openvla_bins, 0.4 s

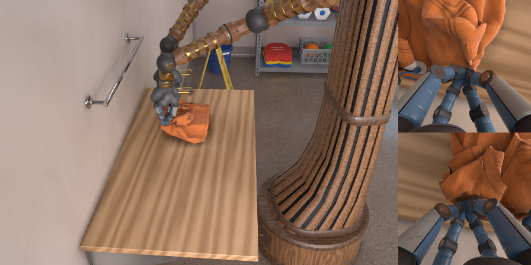R -153 -145 1929, -8 84 54, -58 41 -71, 0, tips 0 -8 181, 12 -3 178, 0 11 179, -9 2 183. L -152 -55 1803, -7 80 60, 79 41 -45, 0, tips 0 9 181, 12 3 177, 2 -11 179, -7 -1 182. Base. Camera 1080, -3 -82 -57

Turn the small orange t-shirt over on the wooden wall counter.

127 126 131 128 128 128 71 128 91 137 168 129 141 128 166 141 84 128 139 128 130 126 128 128 128 66 128 159 134 162 128 140 128 89 141 84 128 139 128 128 128
